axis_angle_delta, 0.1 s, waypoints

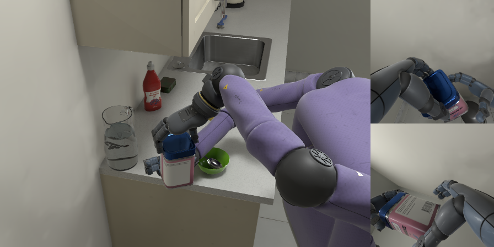R 525 -115 259, -22 80 56, 97 25 3, 83, tips 17 -20 99, 26 101 101, 7 101 101. L 512 -75 362, 6 -12 -99, -97 -25 -3, 76, tips 17 6 106, 26 -86 107, 7 -86 107. Camera 551 641 929, -7 -81 -58, -100 8 0

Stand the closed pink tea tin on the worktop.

right position: 0.1 -1.5 -1.3; rotation: -0.97 -0.23 0.08 16.7; thumb: 0.0 0.0 0.0; index: 0.0 0.0 0.0; middle: 0.0 0.1 0.0
left position: 0.1 -1.2 -3.0; rotation: -0.21 0.25 0.95 1.5; gripper: 6.1; thumb: 0.2 -3.5 0.1; index: 0.0 2.6 -0.1; middle: 0.0 1.3 0.1
